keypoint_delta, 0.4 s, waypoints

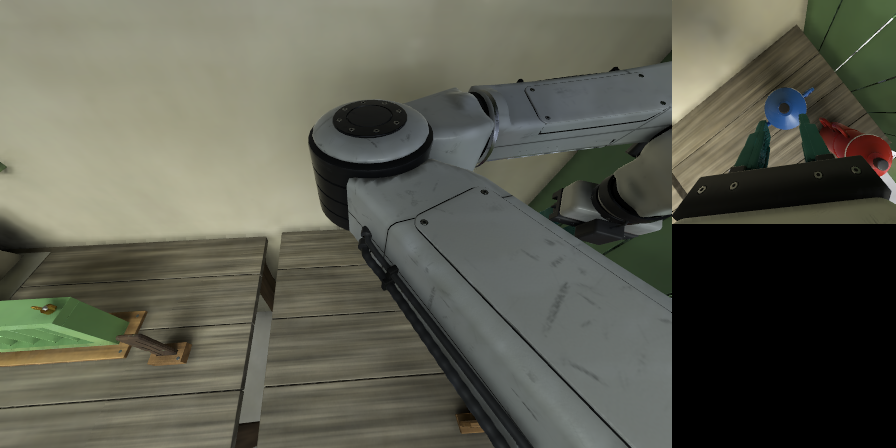R 396 322 257, 16 92 36, 91 0 -41, 41. Base. Head -10 50. Camera 653, 0 77 64, 100 0 0

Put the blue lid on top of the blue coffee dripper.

R496484492500501498500501499 B500500500
